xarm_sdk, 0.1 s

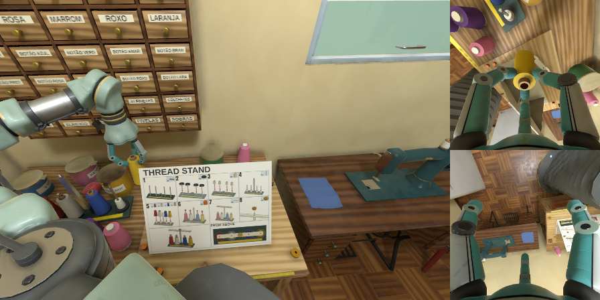R 336 -337 1405, 0 0 -100, 0 100 0, 142, tips 0 -82 147, 71 41 147, -71 41 147. L 295 557 1109, 0 -1 -100, 72 70 -1, 32, tips 0 22 146, 21 -12 146, -23 -14 146. Base. Camera 94 49 1532, 63 43 -65, 57 -82 0
right.set_servo_cartesian([335.9, -336.6, 1405.2, -179.9, -0.2, 180.0])
right.set_gripper_position(850)
right.move_thumb(0.0, -81.8, 146.7)
right.move_index(70.7, 40.8, 146.7)
right.move_middle(-70.7, 40.8, 146.7)
left.set_servo_cartesian([295.5, 557.0, 1108.9, -179.6, 0.4, 134.2])
left.set_gripper_position(193)
left.move_thumb(0.0, 22.0, 146.4)
left.move_index(20.6, -12.2, 146.0)
left.move_middle(-22.9, -13.5, 146.4)
base.move(0.0, 0.0, 0.0)

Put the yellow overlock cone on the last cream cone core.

right.set_servo_cartesian([335.9, -336.7, 1405.2, -179.9, -0.2, 180.0])
right.move_middle(-70.7, 40.8, 146.8)
left.set_servo_cartesian([249.5, 612.5, 1107.8, -179.7, 0.1, 134.3])
left.set_gripper_position(105)
left.move_thumb(0.0, 7.1, 140.0)
left.move_index(2.9, -1.9, 137.1)
left.move_middle(-3.7, -0.7, 136.4)
